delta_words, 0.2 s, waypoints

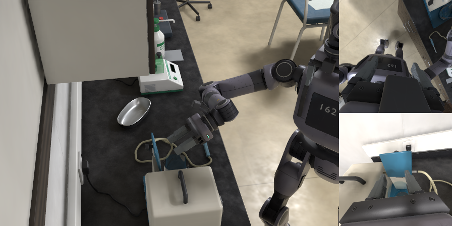R 15 1071 1062, -84 43 -34, -35 5 93, 50. L 467 830 1067, 0 100 0, -80 0 60, 94. Camera 2161, 0 66 75, 100 0 0

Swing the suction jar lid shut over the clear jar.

R left 8 up 19 near 2 tipaway 4 cw 4 tipright 12 L right 0
